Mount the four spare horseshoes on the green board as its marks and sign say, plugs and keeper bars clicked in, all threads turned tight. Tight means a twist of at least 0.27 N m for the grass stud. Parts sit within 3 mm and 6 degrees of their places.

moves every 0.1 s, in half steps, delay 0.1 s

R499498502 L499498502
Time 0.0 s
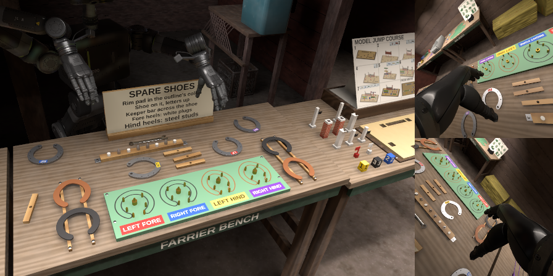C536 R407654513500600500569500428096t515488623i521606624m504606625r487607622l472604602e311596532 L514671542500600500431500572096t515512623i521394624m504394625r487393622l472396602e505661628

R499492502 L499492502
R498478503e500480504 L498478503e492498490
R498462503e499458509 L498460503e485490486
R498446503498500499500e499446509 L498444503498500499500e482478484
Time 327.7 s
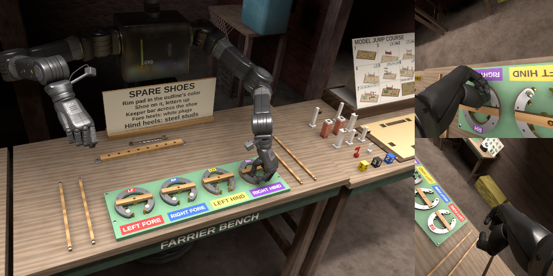C536 R426657444501600500570500428010t517529606i517565608m507543574r490540566l478539559e353630511 L563719489471593524429462560007t516465624i524443626m506444625r491459558l478459552e565660572

L494500501500622500500e499490494
L494500501500624502500r499499499
L493500503500622502500r500499499
L493500504500622502500
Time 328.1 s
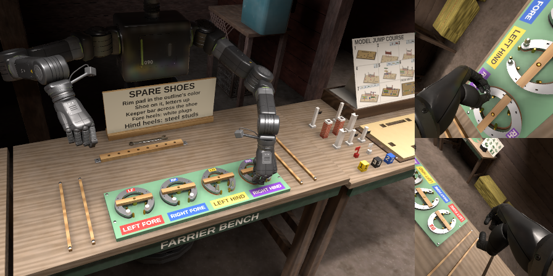C536 R426657444501600500570500428010t517529606i517565608m507543574r490540566l478539559e353630511 L563719489499593538498462593006t516465624i524443626m506444625r490458557l478458551e565659571

L494500507500624500500
L496500509500624500500
L495498511500624500500
L497500512500622502500
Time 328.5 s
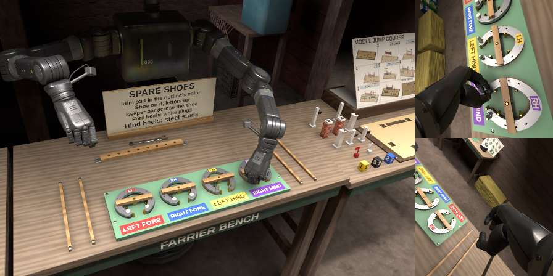C536 R426657444501600500570500428010t517529606i517565608m507543574r490540566l478539559e353630511 L562719489528593526568462563006t516465624i524443626m506444625r490458556l478458551e561658566

L499500512500622500500t497489496i498507497m500503498r500499500e473482467
L501498513500624500500t497490497m500502499
L504498511500624500500t497488496m500503499
L504500511500624500500t498487496i498508497m500505498
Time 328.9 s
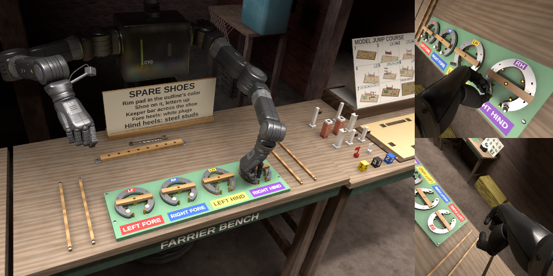C536 R426657444501600500570500428010t517529606i517565608m507543574r490540566l478539559e353630511 L562719490537593496592463492006t515465624i524443626m506443625r490457556l478458551e556655561

L506500510500624498500i498509497
L506498510500622498500
L506498508500614498500t499486495e505488497
L505498505500578500500t499488496i499507497m500504498
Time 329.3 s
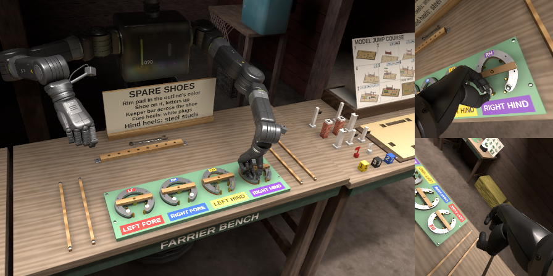C536 R426657444501600500570500428010t517529606i517565608m507543574r490540566l478539559e353630511 L562719490522593469555462425006t515465624i524443626m506444625r490457556l478458551e554654559

Lt499490497i499506498m500503499
Lt499491497
L500498502500500498500
hold
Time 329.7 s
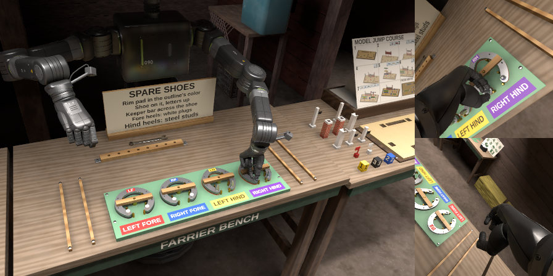C536 R426657444501600500570500428010t517529606i517565608m507543574r490540566l478539559e353630511 L562719490510593464526463411006t515465624i524443626m506443625r490457556l478458551e555652559

Lt499495499i499503499m500501500
L501498502500496500500t500499500i500500499m500501500
L501496502500490500500t500501500i500499500m500499500
L500490502500484500500t500502500i500498500m500498500
